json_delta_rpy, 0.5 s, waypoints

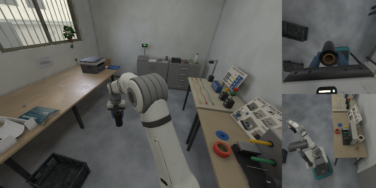R 583 259 328, 1 0 -100, 3 -100 0, 51. Base. Head -5 32. Camera 11 145 860, 85 -7 -53, -8 -100 0

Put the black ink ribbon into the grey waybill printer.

{"arm": {"position": {"x": 0.9, "y": -1.8, "z": -1.0}, "rotation": {"roll": 0.1, "pitch": 0.2, "yaw": 0.2}, "grip": 0.42}, "base": {"forward": 96.7, "left": -2.4, "turn_left": -22.4}}
